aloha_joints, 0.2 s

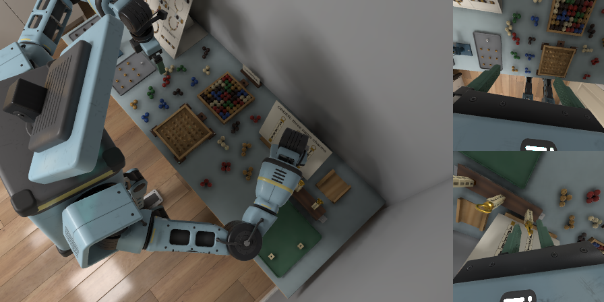R joints 79 42 -61 78 69 -96 163, 552 -324 137, 0 0 -100, -74 67 0, 33. L joints 107 47 -79 122 98 -100 75, 382 193 292, 0 0 -100, 0 -100 0, 110. Torso joints 487. Base. Camera 215 -527 1310, 17 29 -94, 82 -57 -3
[1.863, 0.828, -1.373, 2.127, 1.709, -1.747, 1.315, 1.00, 1.375, 0.733, -1.073, 1.366, 1.208, -1.674, 2.840, 0.30, 0.487, 0.000, 0.000, 0.000]

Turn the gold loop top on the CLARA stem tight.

[1.863, 0.828, -1.374, 2.127, 1.709, -1.746, 1.315, 1.00, 1.377, 0.734, -1.076, 1.366, 1.210, -1.672, 2.787, 0.30, 0.487, 0.000, 0.000, 0.000]
